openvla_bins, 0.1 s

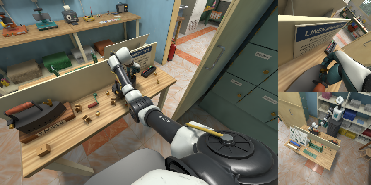R -55 -128 779, -8 71 70, 52 -57 64, 28, tips 15 25 124, 23 68 125, 7 69 125, -10 40 64, -22 39 56. Base. Head -29 47. Camera 613, 1 -66 -75

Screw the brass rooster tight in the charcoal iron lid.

128 123 124 128 128 128 77 128 128 128 128 128 128 128 128 128 128 128 128 128 128 129 128 128 128 128 128
